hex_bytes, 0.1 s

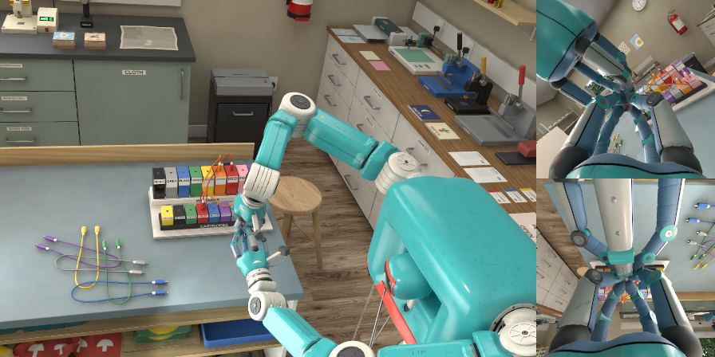R 45 891 1091, -12 91 40, -84 -31 45, 5, tips 0 -12 122, 13 0 123, 0 6 119, -7 0 119. L 52 905 1065, -30 -25 92, 95 0 31, 6, tips 0 10 122, 6 0 122, 0 -10 121, -14 0 123. Base. Camera 1123, 7 56 82, 99 -12 0

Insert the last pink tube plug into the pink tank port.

800800800800800800FFF8007C081A85980083380082681A7DA80081A800800800800800800FFF80080080080080080080080080080180D800800800800
